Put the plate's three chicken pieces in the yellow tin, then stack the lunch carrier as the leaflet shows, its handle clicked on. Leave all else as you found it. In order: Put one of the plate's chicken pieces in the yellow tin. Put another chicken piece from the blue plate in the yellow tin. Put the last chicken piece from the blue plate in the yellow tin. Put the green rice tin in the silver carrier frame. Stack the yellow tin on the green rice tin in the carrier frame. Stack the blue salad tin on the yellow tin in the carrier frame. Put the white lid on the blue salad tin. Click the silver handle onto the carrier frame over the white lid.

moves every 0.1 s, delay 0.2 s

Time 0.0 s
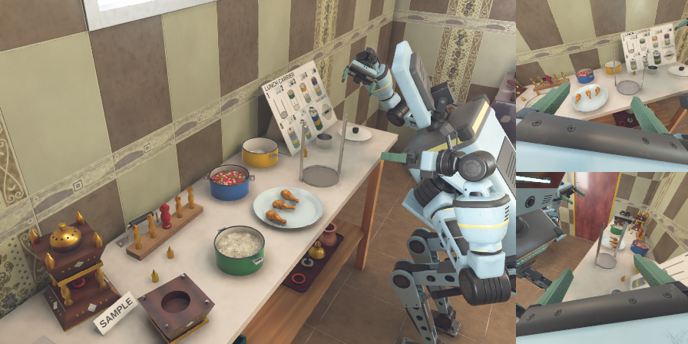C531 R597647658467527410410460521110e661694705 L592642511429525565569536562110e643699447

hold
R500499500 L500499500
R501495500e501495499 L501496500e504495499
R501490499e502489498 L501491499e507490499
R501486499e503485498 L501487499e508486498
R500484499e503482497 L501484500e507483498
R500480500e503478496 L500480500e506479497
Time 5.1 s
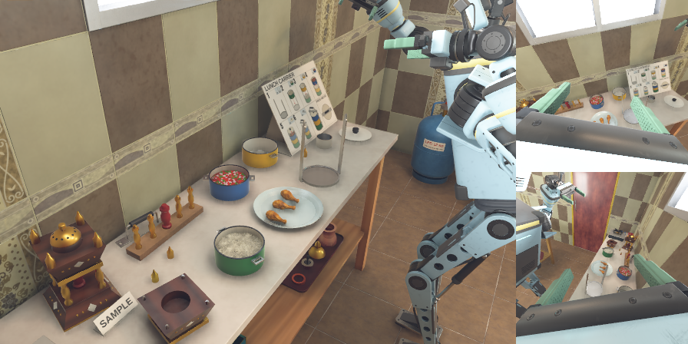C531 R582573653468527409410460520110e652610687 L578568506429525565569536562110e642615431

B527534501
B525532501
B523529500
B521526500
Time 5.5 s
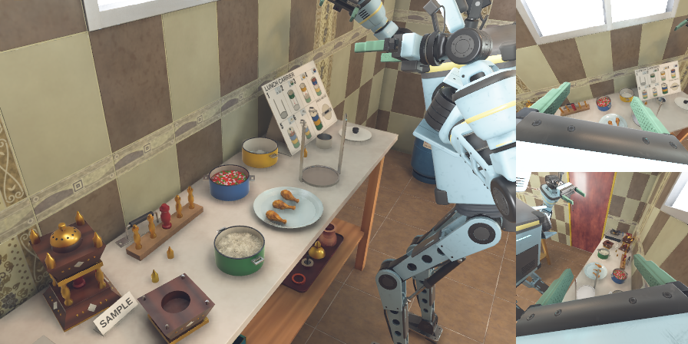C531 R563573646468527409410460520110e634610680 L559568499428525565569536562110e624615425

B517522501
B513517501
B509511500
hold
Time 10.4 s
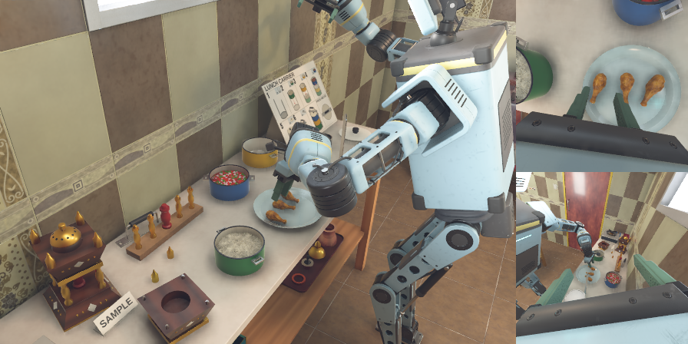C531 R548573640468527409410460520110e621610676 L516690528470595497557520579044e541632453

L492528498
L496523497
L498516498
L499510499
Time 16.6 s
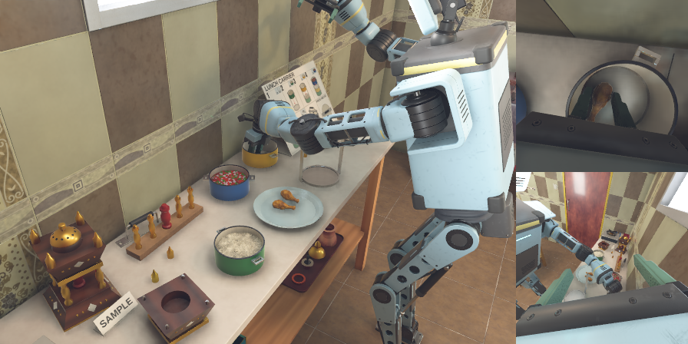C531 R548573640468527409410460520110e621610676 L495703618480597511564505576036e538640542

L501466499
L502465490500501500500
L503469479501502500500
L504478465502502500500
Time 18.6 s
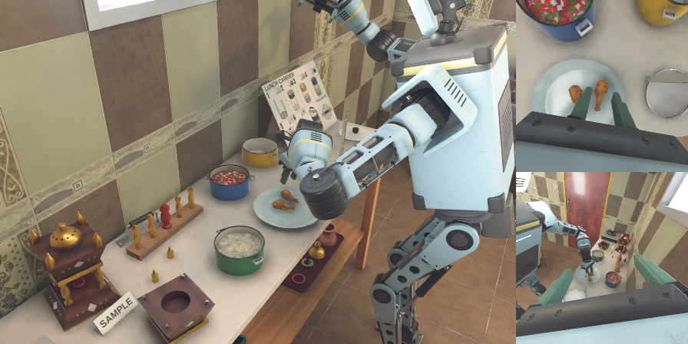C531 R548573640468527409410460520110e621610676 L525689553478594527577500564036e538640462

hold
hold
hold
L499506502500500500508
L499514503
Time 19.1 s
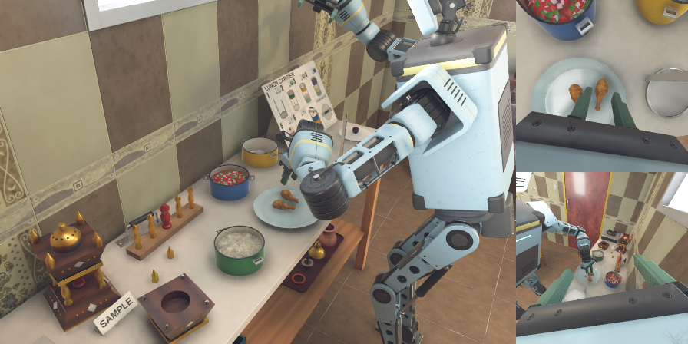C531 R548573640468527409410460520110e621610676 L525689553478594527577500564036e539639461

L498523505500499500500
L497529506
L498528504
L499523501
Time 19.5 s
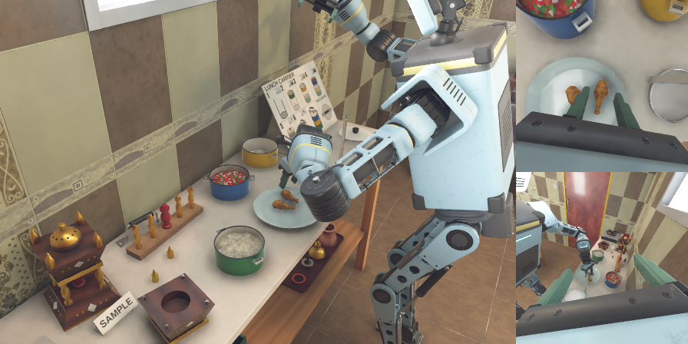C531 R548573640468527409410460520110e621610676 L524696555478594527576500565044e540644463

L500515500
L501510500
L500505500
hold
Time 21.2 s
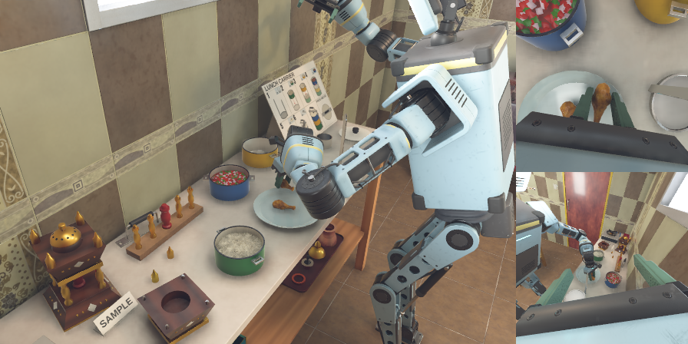C531 R548573640468527409410460520110e621610676 L518694563482595527583500556032e535644472

L480473540499515497500
L483475543499514498500
L486478545499514498500
L490482548500514498500
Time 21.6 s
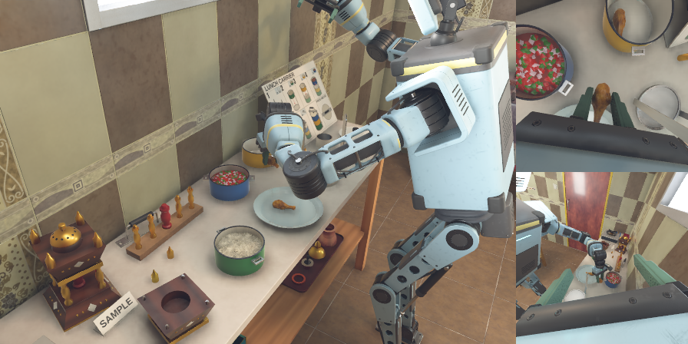C531 R548573640468527409410460520110e621610676 L509681581492596528593497536032e528641490

L494487549501514499500
L499492551501514499500
L503497552501514498500
L506503549502513498500
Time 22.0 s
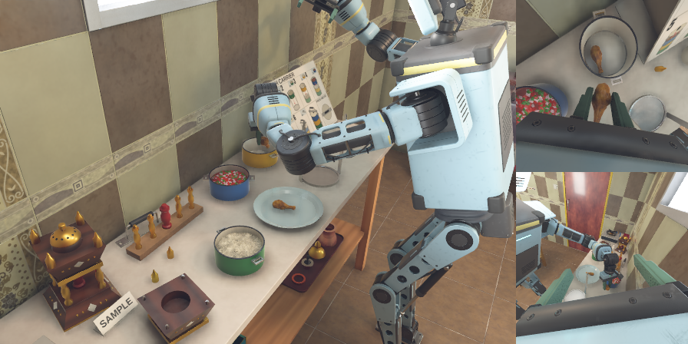C531 R548573640468527409410460520110e621610676 L506675603502596529599493515032e526636514

L507507543502512499500
L506507531501509500500
L504505519501505500500
L502503509501502500500
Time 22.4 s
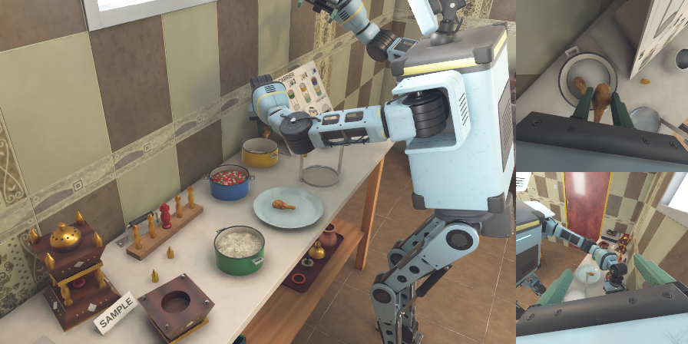C531 R548573641468527409410460520110e621610676 L508677620510595530600491497032e529634530

hold
hold
hold
hold
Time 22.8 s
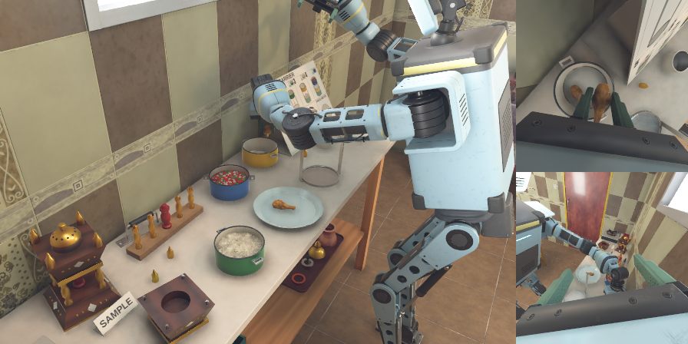C531 R548573640468527409410460520110e621610676 L509678624510595530599491494032e531633536

L500506499500501500500
L500513498
L500523498500502500500
L499530499500502500500
L500536499500502500500
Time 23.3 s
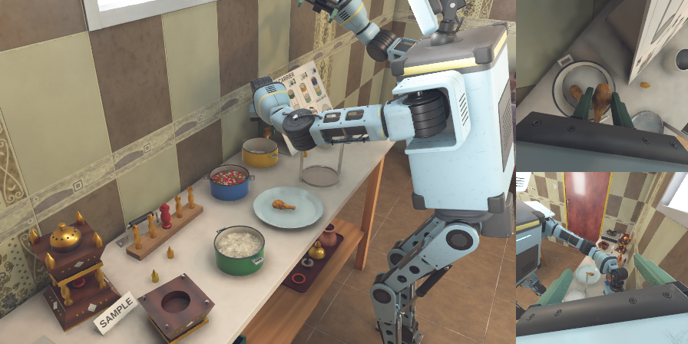C531 R548573640468527409410460520110e621610676 L509682623511595530599491493032e532635535

L500534500
L501528500
L500520500
L500515499
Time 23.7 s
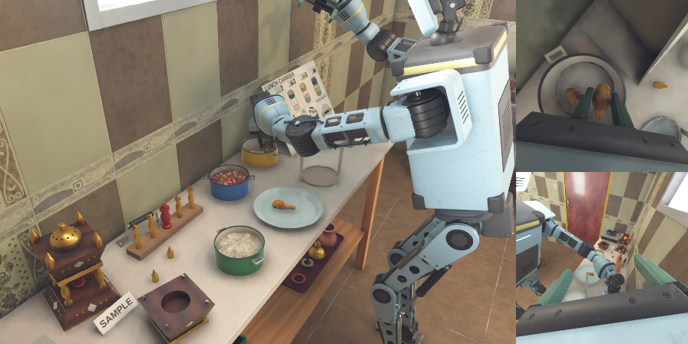C531 R548573640468527409410460520110e621610676 L509697623512595530599491491032e535641537

L500511500
L500509500
L500508500
L500505500
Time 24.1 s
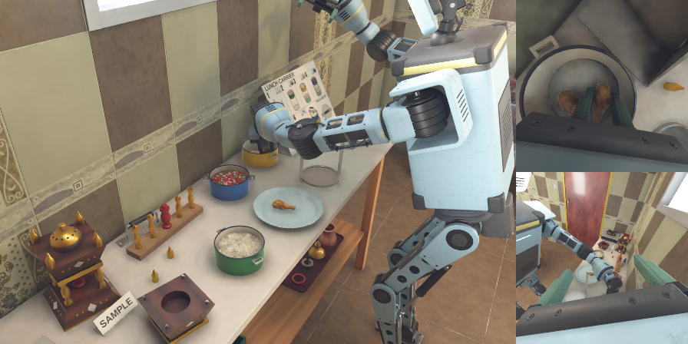C531 R548573640468527409410460520110e621610676 L509703623512595530599491491032e536642538

hold
L500500500
hold
L500500500500500500506
hold
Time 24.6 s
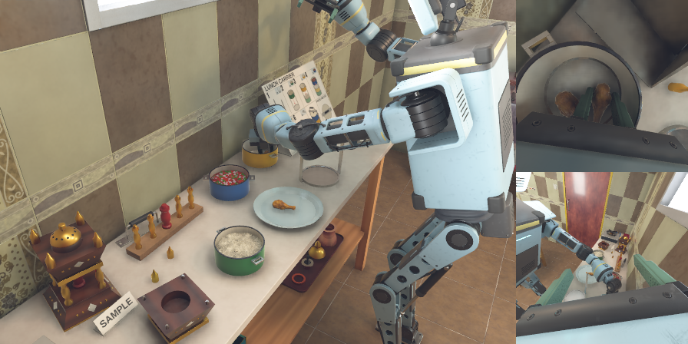C531 R548573640468527409410460520110e621610676 L509705623511595530599491491032e537643538

hold
hold
L500499500
L499493500
L498485500
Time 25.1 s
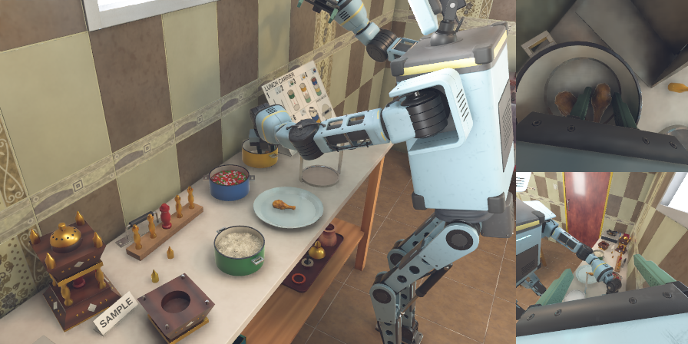C531 R548573640468527409410460520110e621610676 L509705623512595530599491491038e537643538

L498473501
L498464500500499500500
L497460495499496500500
L498460489498493500500
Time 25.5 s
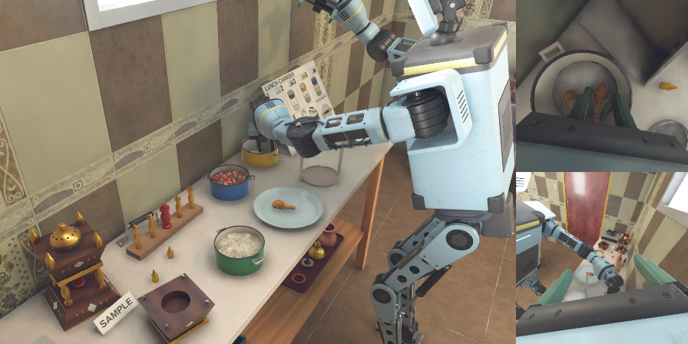C531 R548573640468527409410460520110e621610676 L508696623511595530599491491038e535640537

L501460481497489500500
L503462473497485500500
L503466467497483501500
L503469464497482501500
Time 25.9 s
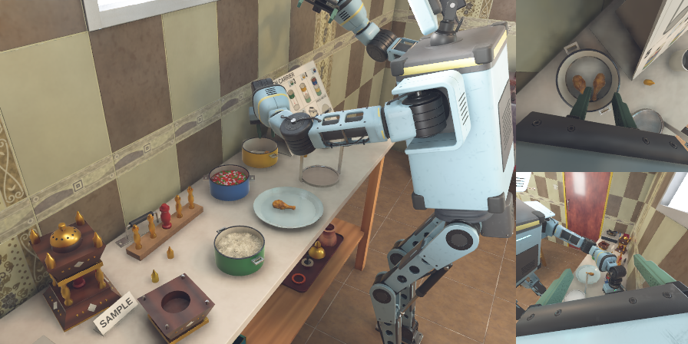C531 R548573641468527409410460520110e621610676 L508678617507596528600491505038e529634530

L504474460497482500500e492498467
L505479457497483501500
L505486455497483501500
L506491453498482501500
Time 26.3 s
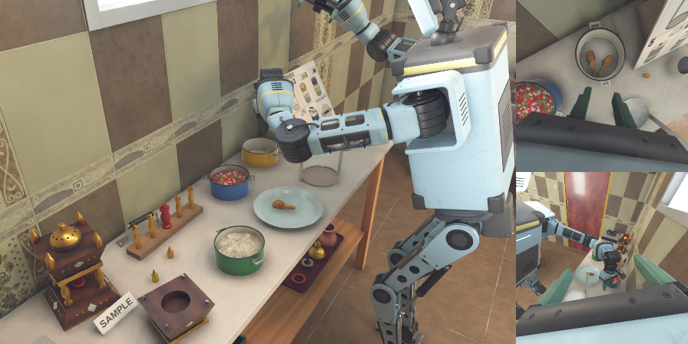C531 R548573641468527409410460520110e621610676 L510664598497597525594495534038e524632511

L506498453499482501500
L506504453499483501500
L506510452499483502500
L506515454499482502500
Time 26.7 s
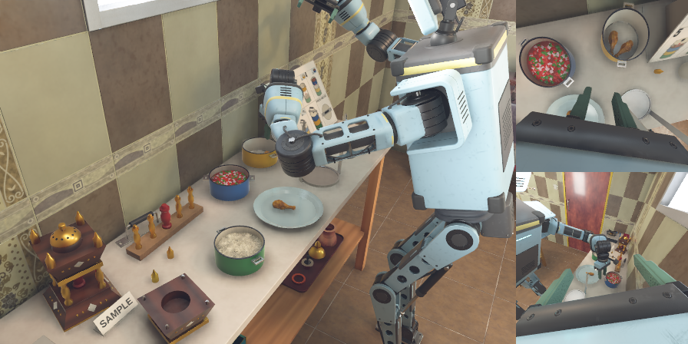C531 R548573640468527409410460520110e621610676 L512662579489597521583497556038e524632497

L506520457500482502500
L506524459501483502500
L506528462501483503500
L505531465501483503500
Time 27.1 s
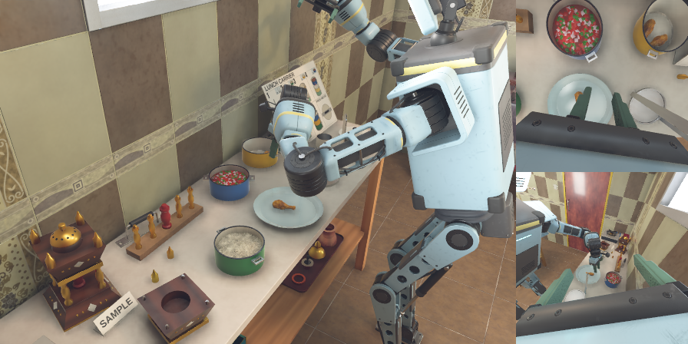C531 R548573640468527409410460520110e621610676 L516670559480597517565500576038e529634477

L505533469501484503500
L505530473501486502500
L504523481501490502500
L502515489501494502500
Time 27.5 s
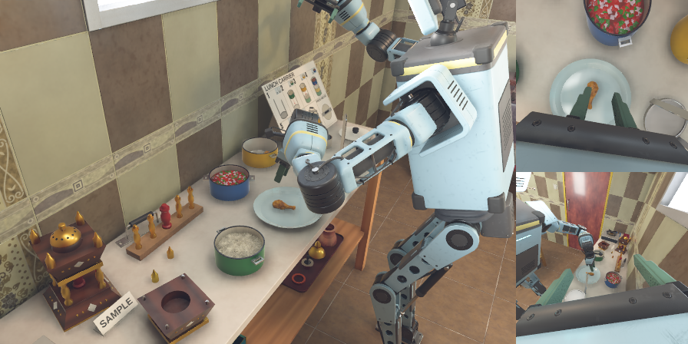C531 R548573640468527409410460520110e621610676 L518683545472595513544500590038e536635462

L501507495500497501500
L500502499500499500500
hold
L500500500
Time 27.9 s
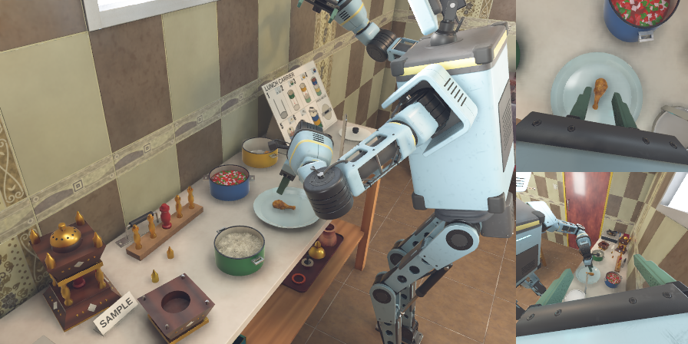C531 R548573641468527409410460520110e621610676 L519689540469594512536500593038e540636457

L500501500500500500506
L499505500
L497512501
L495523502
L494530502
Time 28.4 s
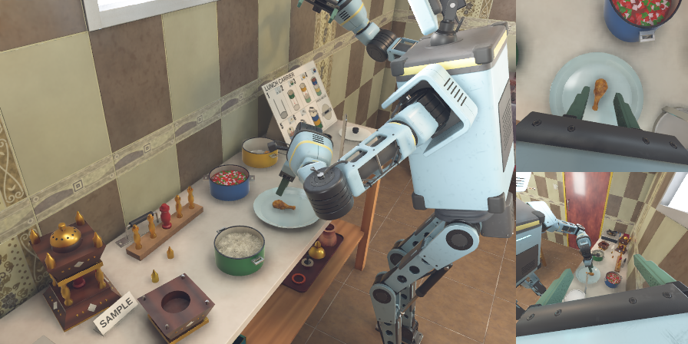C531 R548573640468527409410460520110e621610676 L518691540469594512536500593044e540637457

L496528501500501500500
R500500500 L499523500
L500515500
L500510500
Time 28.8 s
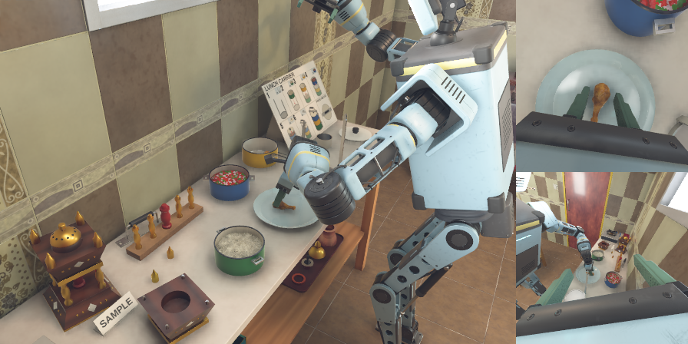C531 R548573640468527409410460520110e621610676 L517702541470595512536500593044e541641458

hold
hold
hold
L500500499500500500487
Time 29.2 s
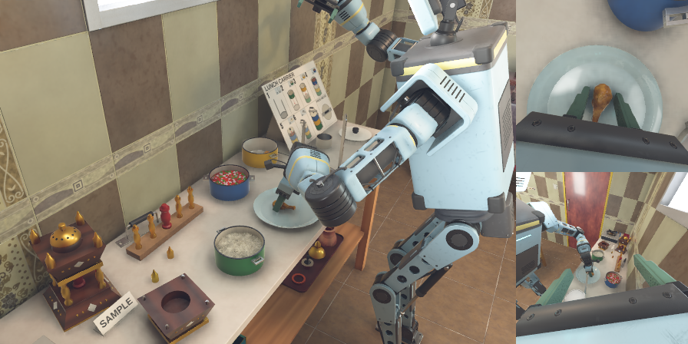C531 R548573640468527409410460520110e621610676 L517706541470594512536500593044e542643459

hold
hold
hold
L500497500
L500490501
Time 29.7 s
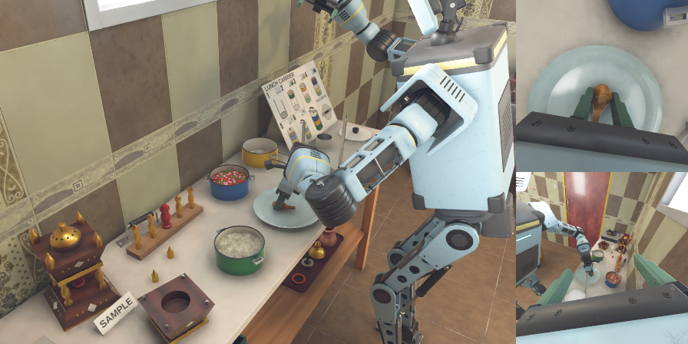C531 R548573640468527409410460520110e621610676 L517706541470594512536500593032e542642458

L498481506500502500500e493492503
L494474514499505499500
L491471524499508499500
L489469533499511499500
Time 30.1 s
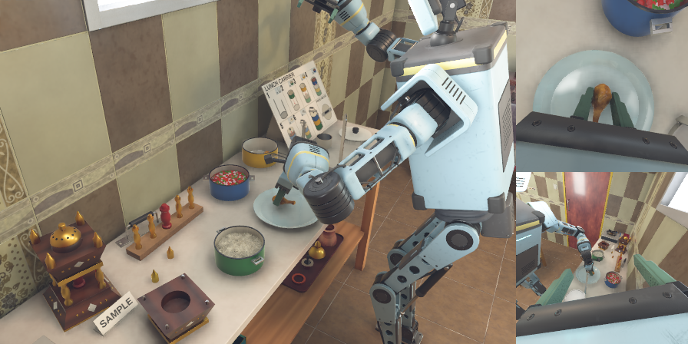C531 R548573640468527409410460520110e620610676 L515698544471595512540500592032e539640460

L488470538499512499500
L488472541499513499500
L489476544499513499500
L489479545500512499500
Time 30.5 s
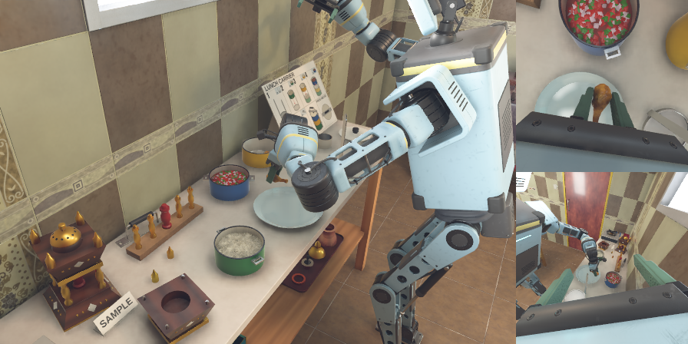C531 R548573640468527409410460520110e621610676 L510685560475595516556501583032e532640475

L490482546500512499500
L491484547500513500500
L491486548500513500500
L491489549500512500500
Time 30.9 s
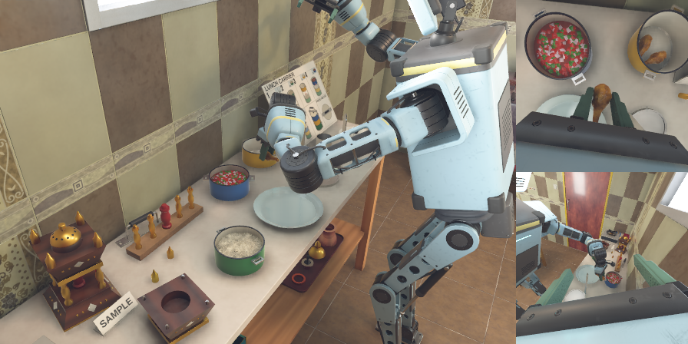C531 R548573640468527409410460520110e620610676 L505677580479596520571500570032e527639494

L492492550501512500500
L493495550501513500500
L493498550501513501500
L494501550501512501500
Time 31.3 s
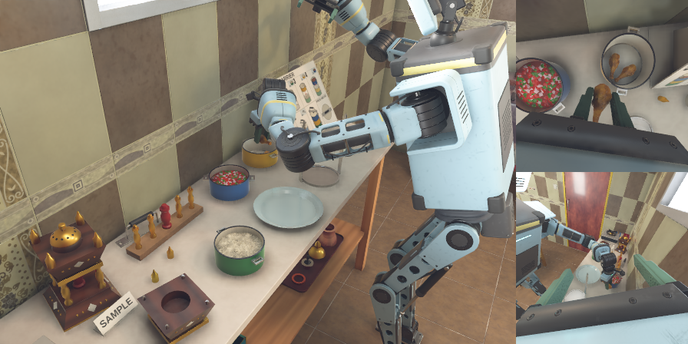C531 R548573640468527409410460520110e621610676 L501673602484596524583500555032e526636515

L495506548501512501500
L496511544502511501500
L497511534502509501500
L498509523501506501500
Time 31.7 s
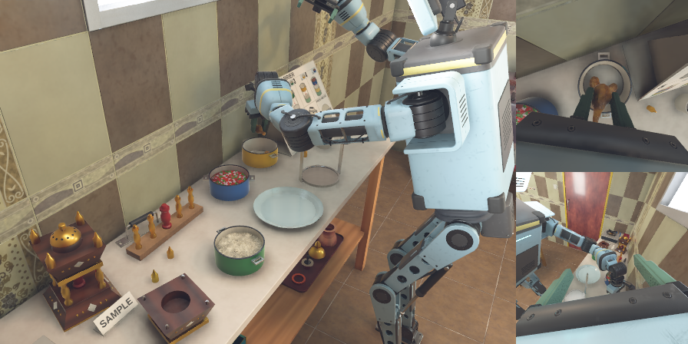C531 R548573641468527409410460520110e621610676 L499675621488596527591500541032e529632531

L498506512501503500500
L499503504500501500500
hold
hold
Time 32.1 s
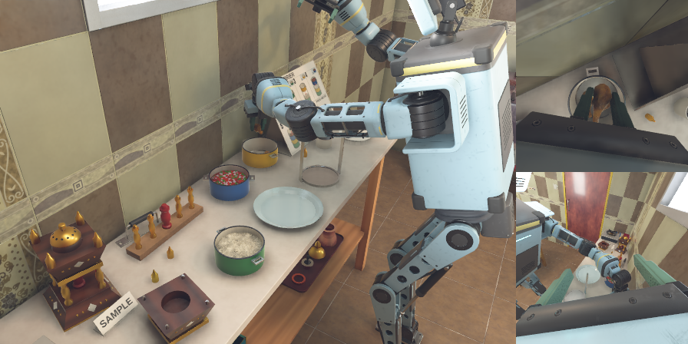C531 R548573641468527409410460520110e620610676 L498678630490595529594500533032e534630543

hold
L500506500
L499513501
L499523501
L500531501
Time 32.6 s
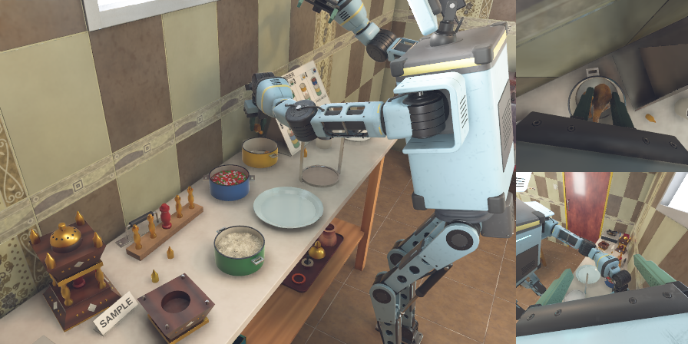C531 R548573640468527409410460520110e621610676 L498680630490595529594500534032e534631544

L500535501
L500534501
L500528500
L500521500
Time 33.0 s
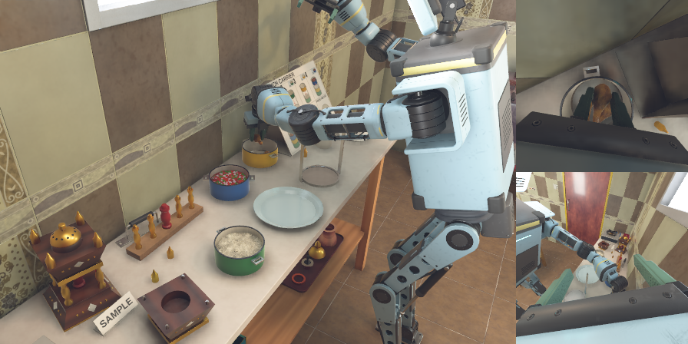C531 R548573640468527409410460520110e621610676 L498694631490595529594500534032e538636546

L500514500
L500511500
L500510500
L501509500
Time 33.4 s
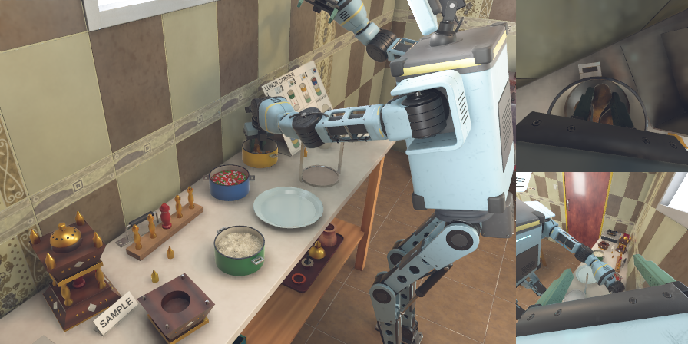C531 R548573640468527409410460520110e621610676 L498702631490595529594500534032e540638548

L500505500
hold
hold
hold
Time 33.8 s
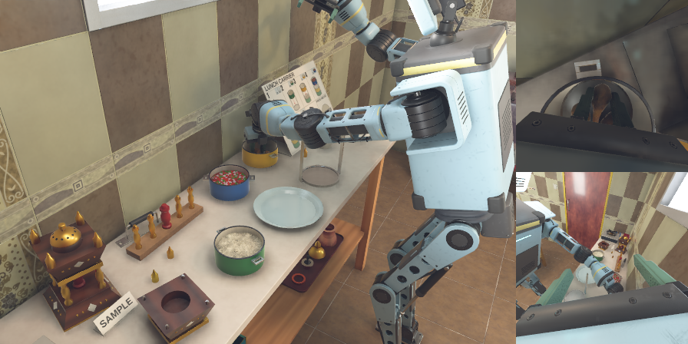C531 R548573641468527409410460520110e621610676 L498705631490595529594500534032e541639549

L500500500500501500505
hold
hold
hold
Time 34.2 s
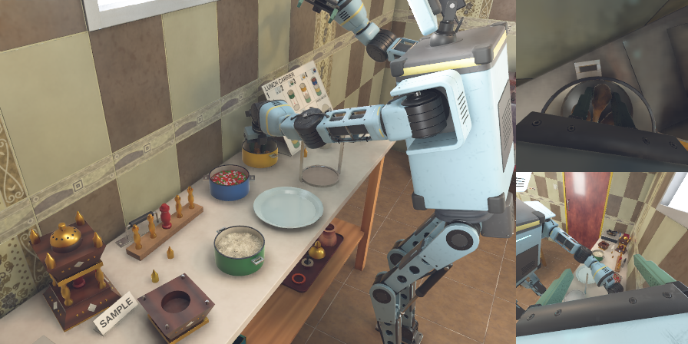C531 R548573640468527409410460520110e621610676 L498705631490595529594500533037e541639549

L500498500
L500492500
L500483499
L500472500
L500463499500499500500
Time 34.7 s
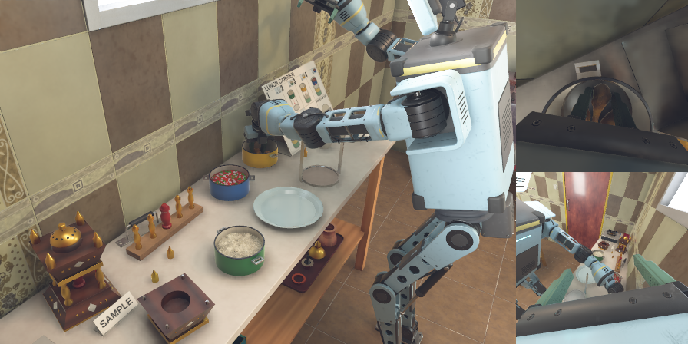C531 R548573641468527409410460520110e621610676 L498703631490595529595500533037e540638547

L500463492500494498500
L500469484499490496500
L500476478498486495500
L500481473498483495500
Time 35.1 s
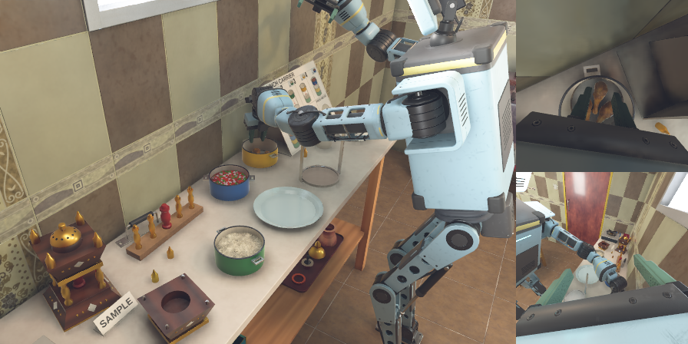C531 R548573641468527409410460520110e621610676 L498689629490595529593499536037e535634543

L501486471497482494500
L501487470497482494500
L501488469497482495500
L500490469497482495500
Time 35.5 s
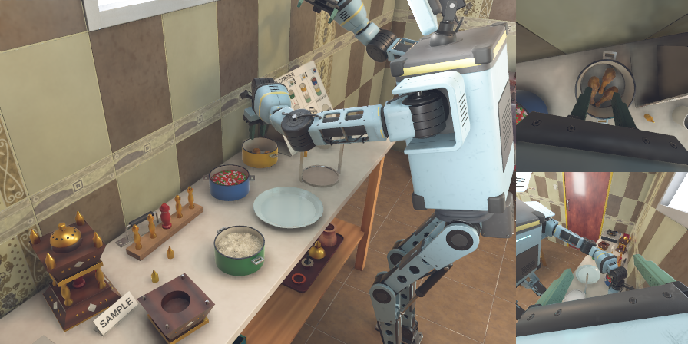C531 R548573640468527409410460520110e621610676 L499679616491597522579493561037e529633530

L500491469498482495500
L501491468498482496500
L501492468497482496500
L501493468497482496500e498504480
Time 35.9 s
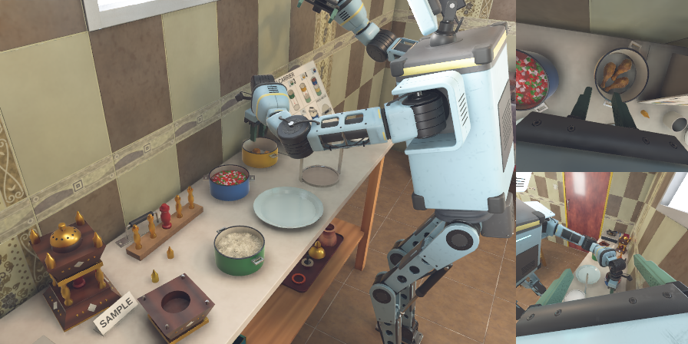C531 R548573641468527409410460520110e621610676 L499675604492598517562491578037e527634522

L501494468497482496500
L500495468496482497500
L500495467496482497500
L501495467497482497500e497496475
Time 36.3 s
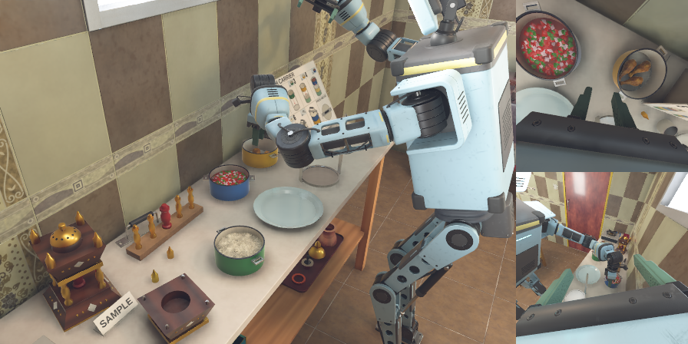C531 R548573641468527409410460520110e621610676 L499672588494599511534492594037e525635509

L501496467497482498500e495489472
L501496467497482498500e495484471
L501497467496482498500e498489473
L500497467496482499500e500490474
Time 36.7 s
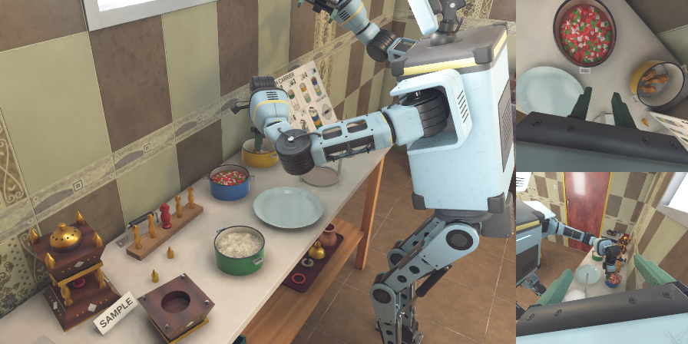C531 R548573641468527409410460520110e621610676 L500670575495600505510495599037e524633500

L501498467496482499500e501489474
L501498467497482499500e502491474
L501499467497482499500
L501500467496482499500
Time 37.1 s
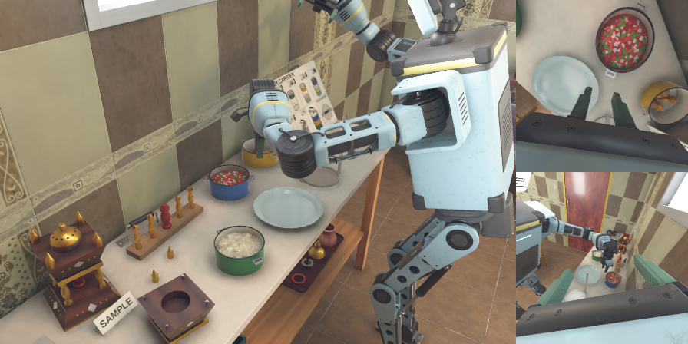C531 R548572640468527409410460520110e621610676 L500668558497600498478501598037e524627485

L500499467496482500500
L501500467496482501500e505488476
L501500467496481501500e506487475
L501500467496482501500e508492477
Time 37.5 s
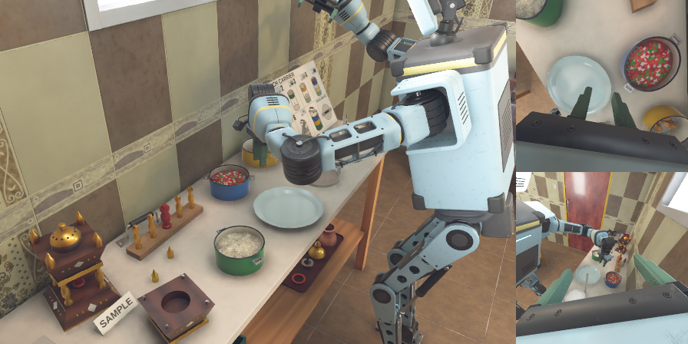C531 R548573640468527409410460520110e621610676 L501668545498600493455506589037e526626477

L501502467496482501500
L501502467496482501500
L501503467496482501500
L501503467496482502500
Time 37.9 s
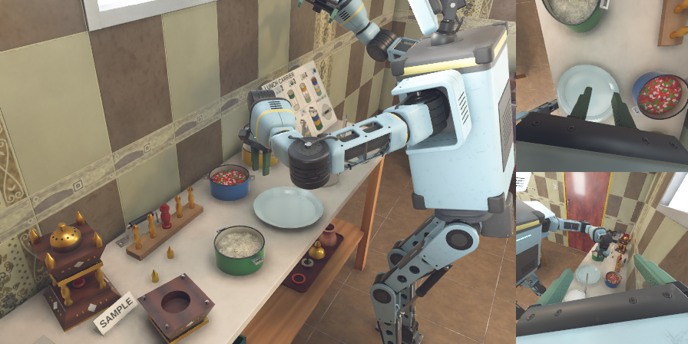C531 R548572640468527409410460520110e621610676 L502668531499599487431509572037e530622467

L501503467496482503500
L501504467495482503500
L501505467495483503500
L501506467495482503500
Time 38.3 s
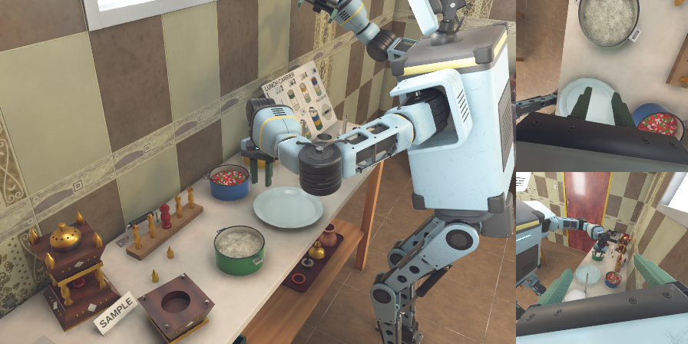C531 R548573641468527409410460520110e621610676 L502670516501598481414511550037e535620457

L501506467496482503500
L502507468496482504500
L502508468495483504500
L502509469495483504500
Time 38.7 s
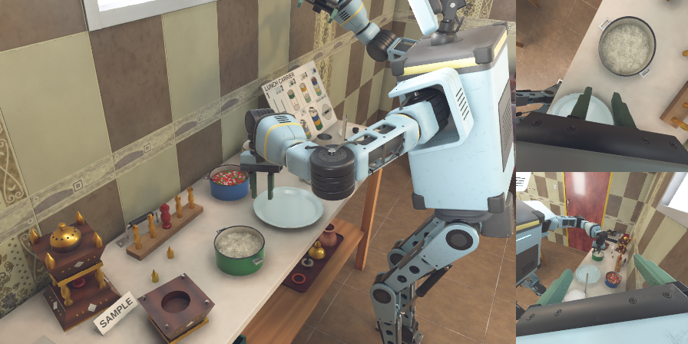C531 R548573641468527409410460520110e621610676 L503672501503597474403509524037e540617449

L501510470496484504500
L501510474496486504500
L501507481497489503500
L501505488498493502500
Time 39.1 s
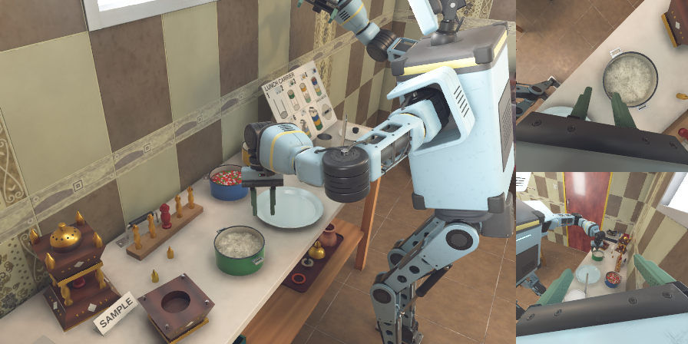C531 R548573640468527409410460520110e621610676 L504677486505595468400503494037e547614441

L500502494
L500500499499499500500
hold
hold
